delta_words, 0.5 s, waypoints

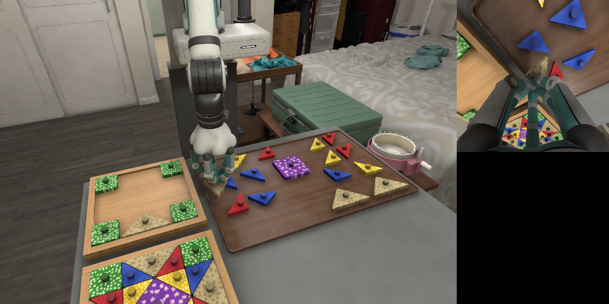R -47 446 534, 1 100 0, 35 -1 -94, 9, tips 0 -12 147, 12 -4 147, 7 10 147, -8 10 147, -13 -4 146. Base. Camera 537, -2 58 82, 100 4 0

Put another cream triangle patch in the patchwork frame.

R left 105 down 12 away 28 ccw 30 tipleft 1 close 9t500505497i492502496m495492495r505494496l506502497 B500500500
